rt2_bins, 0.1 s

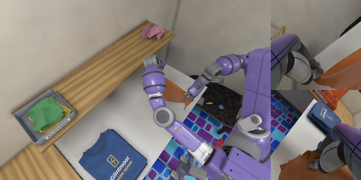R 344 -134 1036, 17 -1 -99, 5 100 -1, 0, tips 15 41 124, 22 51 126, 4 48 126, -13 47 122. L 592 -135 1099, 10 -9 -99, 1 100 -9, 0, tips 11 -44 122, 21 -45 124, 2 -52 128, -12 -47 122. Base. Camera 305 451 1826, 36 -42 -83, -76 -65 0

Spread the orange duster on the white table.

0 126 128 128 128 128 128 253 128 128 128 128 128 128 128 128 128 128 128 128 128 128 128 128 128 128 254 128 128 128 128 128 128 128 128 128 128 128 128 128 128 128
